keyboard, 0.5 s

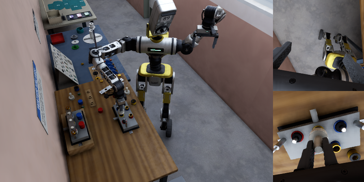R -140 1120 983, 0 100 0, -36 0 93, 19. L 389 716 1123, 0 100 0, -99 0 14, 110. Base. Camera 2097, -2 70 72, 100 3 0

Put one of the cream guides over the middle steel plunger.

R> f29 e6 x6
